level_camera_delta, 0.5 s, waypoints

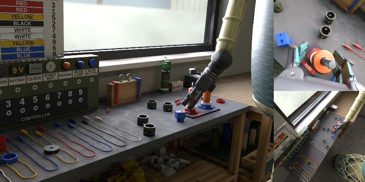R 247 368 1299, -48 86 16, 31 0 95, 80. Base. Camera 423, 1 24 97, 100 -5 0

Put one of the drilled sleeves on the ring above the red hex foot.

R487473505498505495500 B500500500
